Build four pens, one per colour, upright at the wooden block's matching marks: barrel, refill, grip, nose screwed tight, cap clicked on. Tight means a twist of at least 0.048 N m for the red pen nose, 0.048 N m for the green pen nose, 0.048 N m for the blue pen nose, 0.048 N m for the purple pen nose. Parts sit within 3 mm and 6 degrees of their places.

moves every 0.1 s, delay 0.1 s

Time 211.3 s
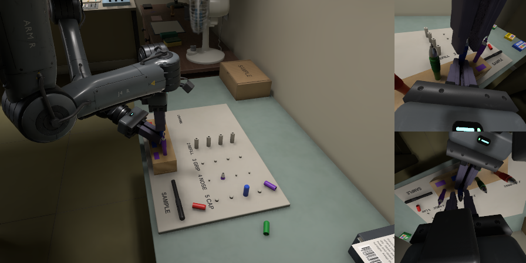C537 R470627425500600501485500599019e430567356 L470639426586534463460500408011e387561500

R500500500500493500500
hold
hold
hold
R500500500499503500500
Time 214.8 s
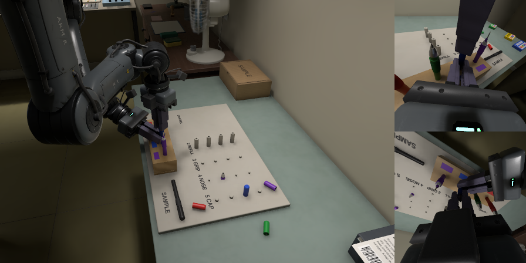C537 R470628425500600500421500561012e443567351 L470639426586534463460500408011e387561500

hold
hold
R500500500500499500510
R500500500500500500507
R500500500500500500500
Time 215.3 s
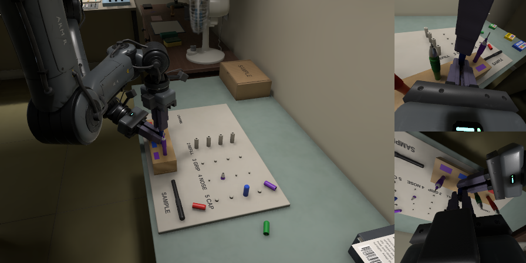C537 R470628425500600500423500563012e443567351 L470639426586534463460500408011e387561500

hold
hold
hold
R500500500500497500500
R500500500500485500500
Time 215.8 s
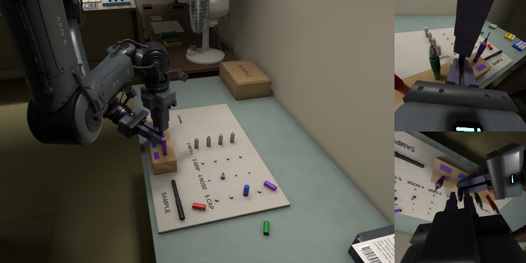C537 R470628425500600500422500563019e443567351 L470639426586534463460500408011e387561500

R500500500500470500500
R500500500500456500500
R500500500500448500500
R500500500500445500500
R500500500501445500500
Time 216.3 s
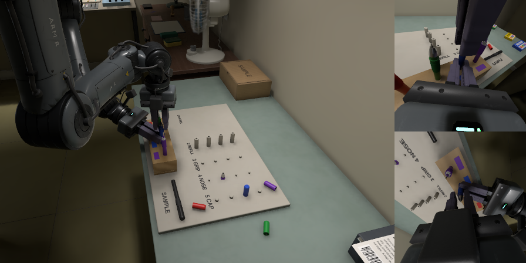C537 R470628425500600500400500494019e441567348 L470639426586534463460500408011e387561500

R500500500501445500500
R499500500500445500500
R500500500500444500500
R500500500500444500500
R500500500500445500500
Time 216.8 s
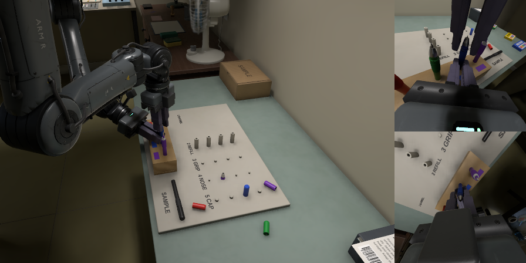C537 R470628425500600500458500409019e436566344 L470639426586534463460500408011e387561500

R500500500500445500500
R499500500500445500500
R500500501500445500500
R500500501500445501500
R500500500500444501500
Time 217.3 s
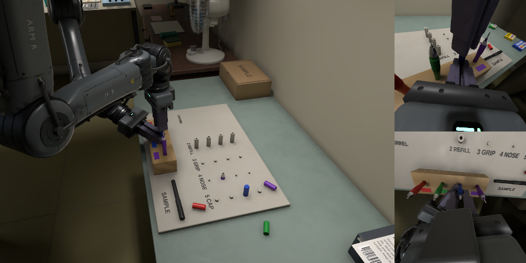C537 R470628425501600500560499420019e433566343 L470639426586534463460500408011e387561500

R500500500500444500500
R500500500500445500500
R500500500500445500500
R500500500500445500500
R500500500500445500500
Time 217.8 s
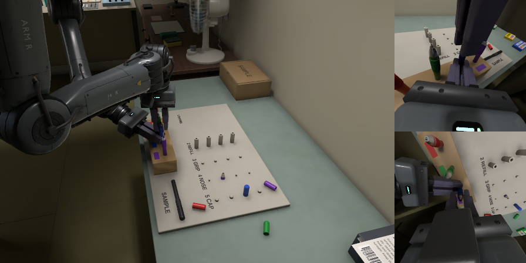C537 R470628425500600500599500514019e431566346 L470639426586534463460500408011e387561500

R499500500500444501500
R499500500500444501500
R500500500500445500500
R501500500500445500500
R500500500500446500500
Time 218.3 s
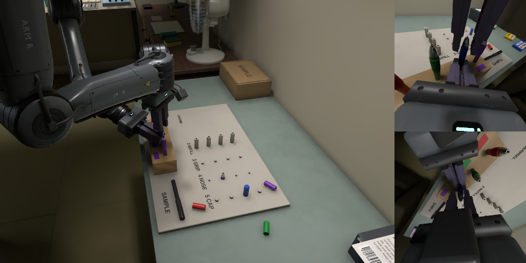C537 R470628425500600500535500594019e430567351 L470639426586534463460500408011e387561500

R499500501500453500500
R500500500500463500488
R500500500500479500500e499500502
R500500500
hold
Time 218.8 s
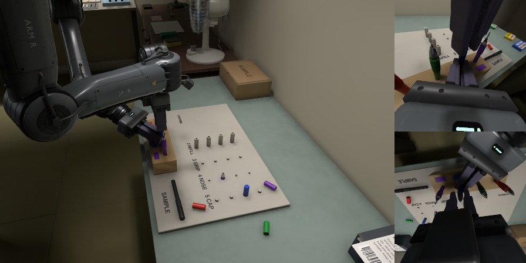C537 R470628425500600500469500595018e430567356 L470639426586534463460500408011e387561500

hold
hold
R500500500500503500500
R500500500500515500504
R500500500500530500500
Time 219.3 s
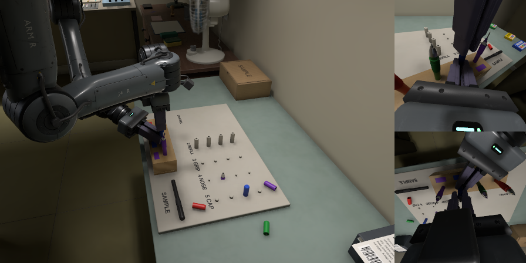C537 R470628425500600500474500597012e430567356 L470639426586534463460500408011e387561500

R501500500500543500500
R501500500500552500500
R500500500500555500500
R500500500500555500500
R500500500500554500500
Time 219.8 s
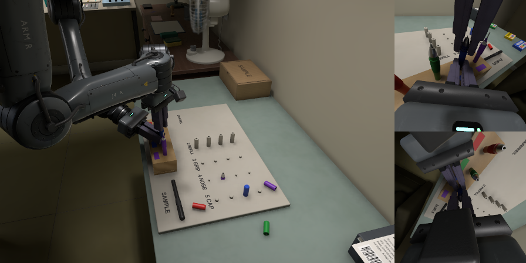C537 R470628425500600500560500580012e429567350 L470639426586534463460500408011e387561500

R501500500500555500500
R501500499500555500500
R500500499500555500500
R500500499499555500500
R500500500499555500500
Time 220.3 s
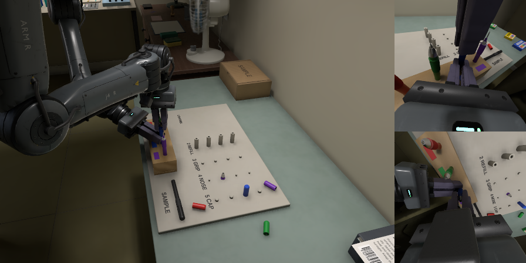C537 R470628425500600500599500487012e430566345 L470639425586534463460500408011e387561500

R500500500500555500500
R500500500500555500500
R500500499499555500500
R500500500499555500500
R499500500500555500500
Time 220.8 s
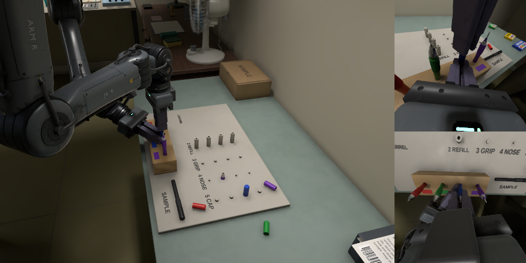C537 R470628425500600500536500407012e433566344 L470639425586534463460500408011e387561500

R499500500500555500500
R499500500500555500500
R500500500500555500500
R500500500500555500500
R500500500500554500500
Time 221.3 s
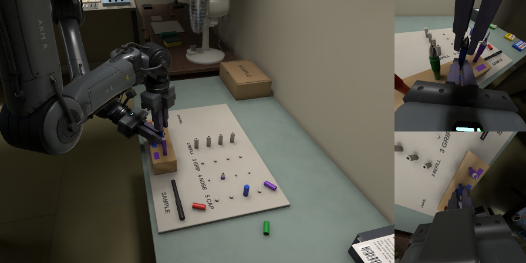C537 R470628425500600500436500423012e436566345 L470639426586534463460500408011e387561500

R499500501500555500500
R500500501500555500500
R500500501500555500500
R500500501500554500500
R500500501500546500500e506500505
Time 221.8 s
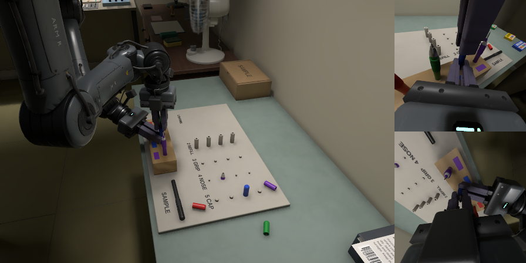C537 R470628425500600500402500519012e441567349 L470639426586534463460500408011e387561500

R500500501500536500500
R500499500500521500500e500500500
hold
L500501500
R500500501
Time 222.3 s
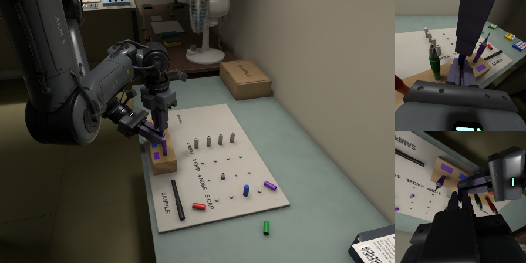C537 R470628425500600500420500560012e443567350 L470639426586534463460500408011e387561500

R500500501500500500510
R500499500500500500507
hold
hold
R500500500500497500500
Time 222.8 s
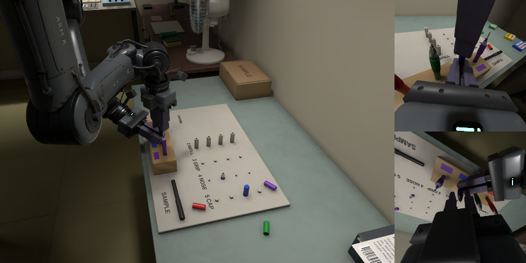C537 R470628425500600500420500560022e443567350 L470639426586534463460500408011e387561500

R500500500500485500500
R500500500500470500500
R500501500500457500500
R500501500501449500500
R500500500501446500500
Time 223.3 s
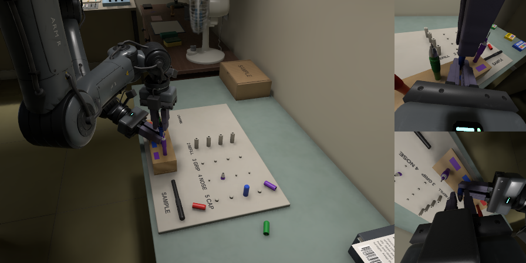C537 R470628425500600500401500511019e441567348 L470639426586534463460500408011e387561500

R500500500500446500500
R500500500500446500500
R500499500500446500500
R500500500501446500500
R500500500501446500500
